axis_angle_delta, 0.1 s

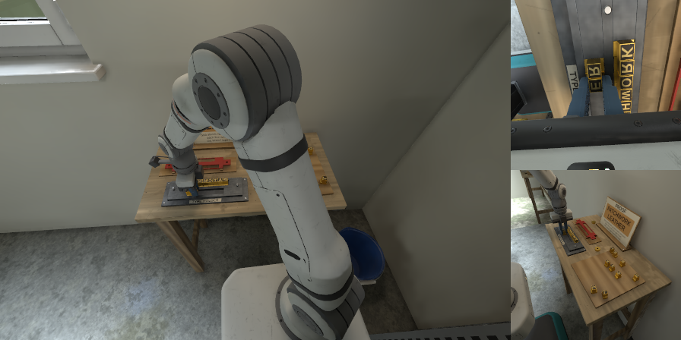R 429 303 835, 1 0 -100, 100 -4 1, 15. Camera 1 141 1419, 64 -7 -76, -11 -99 0

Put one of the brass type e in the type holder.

position: 0.0 0.1 -0.2; rotation: 0.95 -0.21 0.25 0.1; gripper: 0.0
